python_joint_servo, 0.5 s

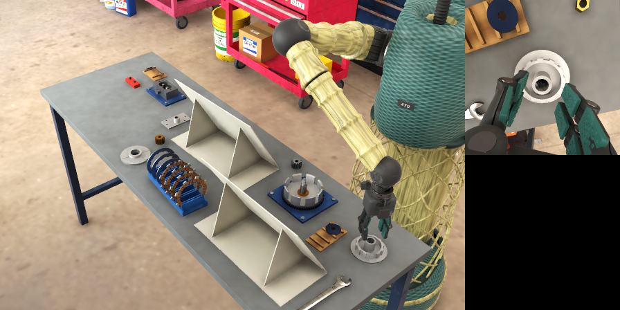R joints 114 8 56 103 -69 -57 35, 652 134 89, 0 0 -100, -71 71 0, 50. Torso joints 676. Camera 1828 530 1301, -61 -49 -62, -62 78 -1
arm.servo_j([1.997, 0.144, 0.973, 1.790, -1.207, -0.995, 0.619])
arm.gripper.move(0.050)
torso.move(0.676)

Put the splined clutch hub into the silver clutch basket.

arm.servo_j([1.959, 0.125, 0.936, 1.779, -1.244, -0.951, 0.635])
